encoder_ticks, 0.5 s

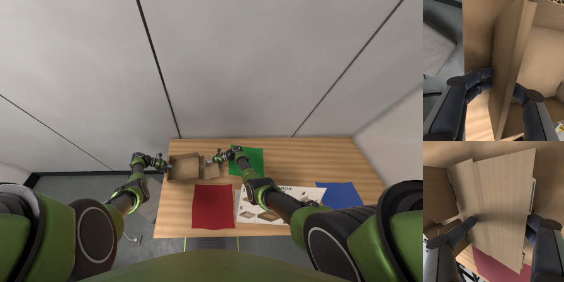R joints -7 22 40 71 -78 64, 526 -2 34, -4 46 -88, 7 -88 -47, 59, tips 0 -39 145, 12 38 146, -12 38 146. L joints 28 24 38 54 -96 54, 504 296 22, 2 -38 -93, 7 -92 38, 4, tips 0 14 144, 12 -7 144, -12 -7 144. Torso joints 765. Base. Camera 106 1 979, 56 0 -83, -1 -100 0
1974,2300,2501,2856,1160,2782,59,0,-39,145,12,38,146,-12,38,146,2372,2319,2478,2661,956,2659,4,0,14,144,12,-7,144,-12,-7,144,765,0,0,2048

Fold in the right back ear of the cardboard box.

1966,2300,2503,2859,1166,2786,60,0,-39,145,12,38,146,-12,38,146,2373,2319,2479,2663,954,2660,0,0,1,138,12,-1,142,-12,-1,142,765,0,0,2048
